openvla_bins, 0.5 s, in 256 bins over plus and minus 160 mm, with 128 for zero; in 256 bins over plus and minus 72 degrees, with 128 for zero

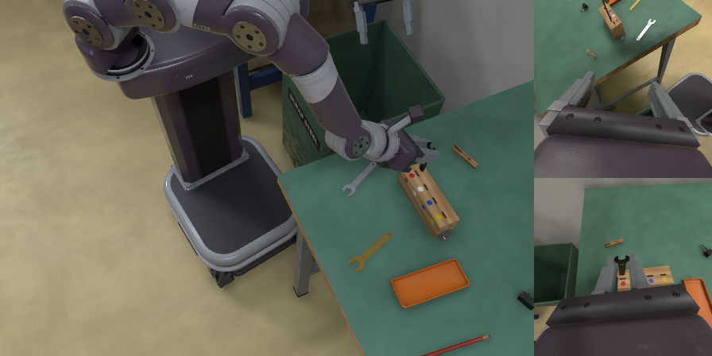R 323 -55 1005, 81 7 59, 37 71 -60, 24. L 272 -327 1137, 16 97 17, -88 6 47, 94. Camera 1005, -3 -49 -87

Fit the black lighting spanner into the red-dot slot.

122 131 128 128 128 128 0 128 128 128 128 128 128 255
